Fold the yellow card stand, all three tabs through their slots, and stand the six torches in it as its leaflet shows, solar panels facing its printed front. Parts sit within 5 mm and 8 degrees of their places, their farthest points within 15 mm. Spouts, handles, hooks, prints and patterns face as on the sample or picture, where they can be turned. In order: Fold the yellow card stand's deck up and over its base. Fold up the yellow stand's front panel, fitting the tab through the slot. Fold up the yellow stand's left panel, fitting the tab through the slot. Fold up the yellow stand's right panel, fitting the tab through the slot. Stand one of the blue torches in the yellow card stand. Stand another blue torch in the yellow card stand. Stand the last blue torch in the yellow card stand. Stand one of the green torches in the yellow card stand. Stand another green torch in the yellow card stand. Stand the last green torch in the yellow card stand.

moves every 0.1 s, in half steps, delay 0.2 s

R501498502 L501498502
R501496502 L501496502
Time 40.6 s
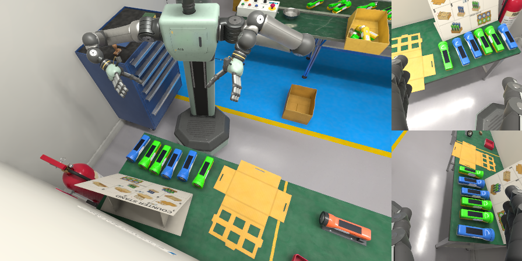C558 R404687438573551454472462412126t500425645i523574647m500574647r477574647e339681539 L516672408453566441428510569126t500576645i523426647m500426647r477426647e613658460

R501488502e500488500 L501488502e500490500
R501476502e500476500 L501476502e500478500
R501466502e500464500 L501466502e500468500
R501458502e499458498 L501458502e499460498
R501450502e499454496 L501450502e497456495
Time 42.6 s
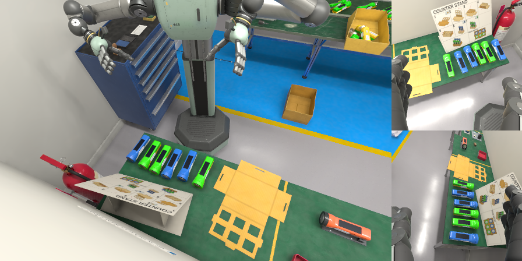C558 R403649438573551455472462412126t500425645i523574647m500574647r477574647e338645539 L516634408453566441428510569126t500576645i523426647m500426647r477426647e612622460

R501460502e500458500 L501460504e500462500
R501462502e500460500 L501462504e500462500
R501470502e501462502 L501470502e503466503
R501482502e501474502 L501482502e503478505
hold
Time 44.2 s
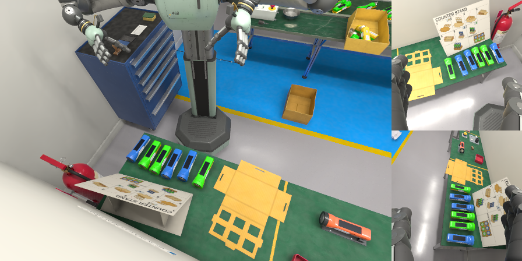C558 R405637437573551454471462412126t500425645i523574647m500574647r477574647e342631538 L517622406453566441429511570126t500576645i523426647m500426647r477426647e616608457

B521541485
B524546483
B526549482
B528554481
B530556480
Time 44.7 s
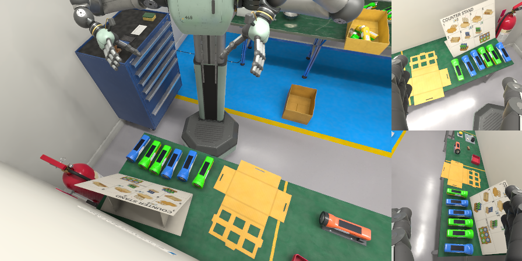C558 R420637427570551450466462414126t500425645i523574647m500574647r477574647e361631532 L531622391450566444433511573126t500576645i523426647m500426647r477426647e630608437

B531558479
B532560478
B533562478
B533563478
B533564477
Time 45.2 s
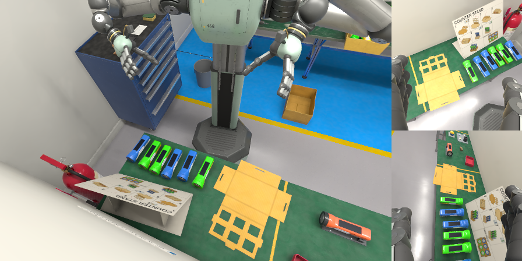C558 R440637411566551445460462417126t500425645i523574647m500574647r477574647e390631520 L548622366445566448439510578126t500576645i523426647m500426647r477426647e651608404

R504498501 B533562477
B532560478
B531559479
B529556480
B528552481
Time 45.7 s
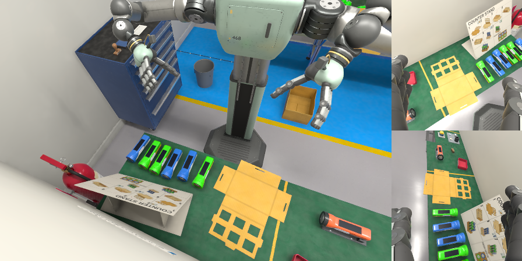C558 R462637392561551439453462421126t500425645i523574647m500574647r477574647e421631505 L565622338441566453445510583126t500576645i523426647m500426647r477426647e670608367

B525548483
B523545484
B520539486
B518533488
B515528490
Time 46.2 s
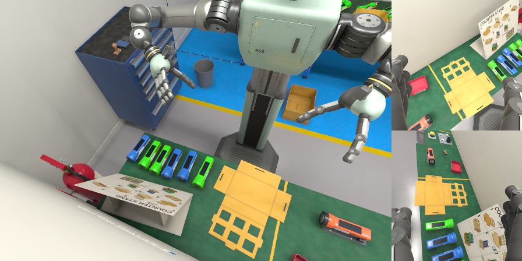C558 R478637375557551435447462424126t500425645i523574647m500574647r477574647e445631491 L577622314438566457451510587126t500576645i523426647m500426647r477426647e684608336

B511521492
B507515494
B504509497
hold
hold
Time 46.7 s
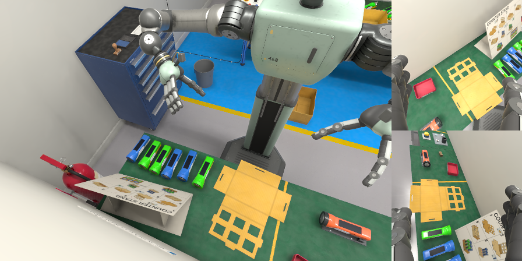C558 R485637366554551433445462426126t500425645i523574647m500574647r477574647e456631484 L582622301436566460455510588126t500576645i523426647m500426647r477426647e690608320

hold
hold
hold
hold
hold
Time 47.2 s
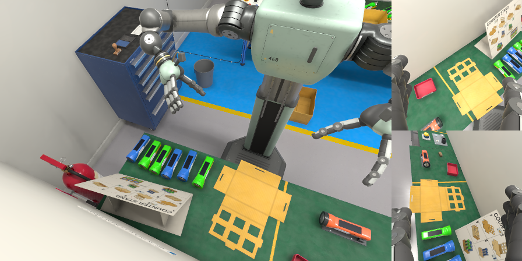C558 R485637367554551433444462426126t500425645i523574647m500574647r477574647e457631483 L582622302436566460455511588126t500576645i523426647m500426647r477426647e690608319

hold
hold
hold
Lt500497502i500502501m500502501r500502501
Lt500472509i500512505m500512505r500512505
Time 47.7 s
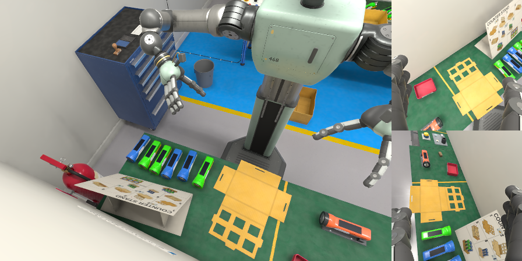C558 R485637366554551433445462426126t500425645i523574647m500574647r477574647e457631483 L582622301436566460455510588126t500576645i523426647m500426647r477426647e690608319

Lt500438510i500533510m500533510r500533510
Lt500411496i500555508m500555508r500555508
Lt500410479i500552504m500552504r500552504
Li500534500m500534500r500534500
hold
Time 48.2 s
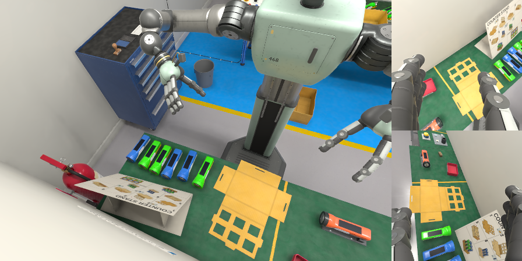C558 R485637366554551433444462426126t500425645i523574647m500574647r477574647e457631483 L582622301436566460455510588078t500541655i523446654m500446654r477446654e690608319

Lt500485491i500506499m500512499r500506499
Lt500493495i500512492m500522493r500512492
Lt500503498i500507481m500524478r500507481
Lt500513499i500499463m500520461r500499463
Lt500517499i500491462m500512456r500491462
